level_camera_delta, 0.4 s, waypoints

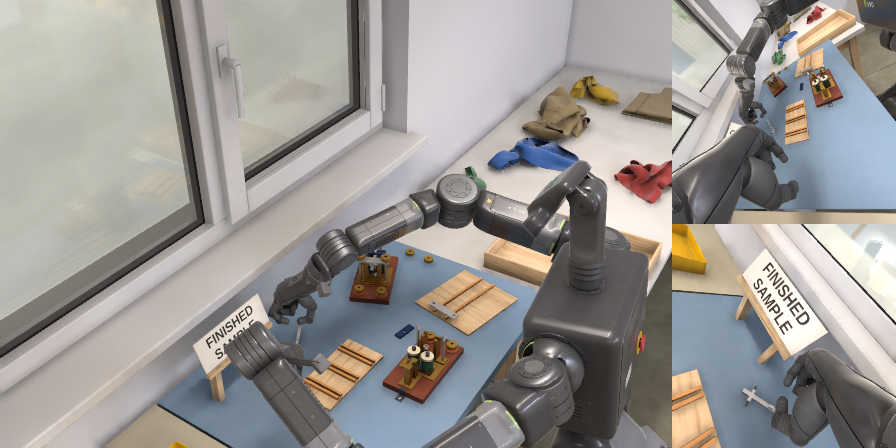R -135 1087 1268, 1 100 1, -100 1 7, 7, tips 17 31 106, 18 63 108, 6 44 74, -10 41 66, -21 39 59. L -115 977 952, 0 100 1, -25 1 -97, 17, tips 15 -24 124, 15 -69 126, 7 -43 74, -10 -40 66, -21 -40 59. Base. Camera 1167, -2 54 84, 100 4 0

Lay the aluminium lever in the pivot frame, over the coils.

R500585503499501501501i500500500m499500500r500500500l500500500 L500499502500500500501t500500500i500500500m500500499r500500500l500500500 B500500500
